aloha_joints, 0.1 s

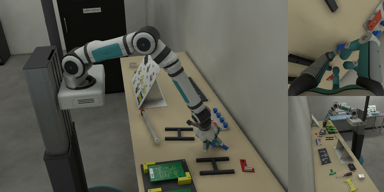R joints 22 64 86 52 28 -55, 672 -143 48, 32 28 -91, 93 -27 24, 20, tips 0 0 146, 25 -8 108, 15 22 109, -16 22 108, -25 -8 108. Torso joints 871. Base. Camera 253 -1221 977, 8 86 -50, 99 -12 -5
[0.381, 1.119, 1.495, 0.912, 0.495, -0.958, 0.13, 0.000, 0.000, 0.146, 0.025, -0.008, 0.108, 0.015, 0.022, 0.109, -0.016, 0.022, 0.108, -0.025, -0.008, 0.108, 0.871, 0.000, 0.000, 0.000]

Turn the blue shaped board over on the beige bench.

[0.381, 1.122, 1.504, 0.943, 0.491, -1.403, 0.13, 0.000, 0.000, 0.147, 0.026, -0.008, 0.109, 0.016, 0.022, 0.109, -0.016, 0.022, 0.108, -0.025, -0.009, 0.108, 0.871, 0.000, 0.000, 0.000]
